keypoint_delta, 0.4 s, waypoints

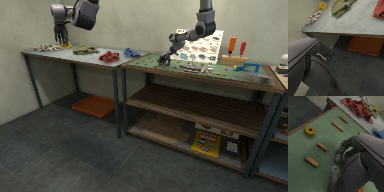R 170 351 1330, -4 100 0, -91 -3 41, 12, tips 16 27 108, 23 65 110, 5 44 74, -11 40 66, -27 38 59. L -545 156 1167, 0 100 0, 47 0 -88, 96, tips 15 12 123, 26 -105 124, 5 -106 125, -16 -106 122, -40 -102 103. Base. Camera 1141, 0 43 90, 100 -1 0

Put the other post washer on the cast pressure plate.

R499500499493500506510501498t500505500i500491500m500500500r500500500l500500499 L500499500 B500500500
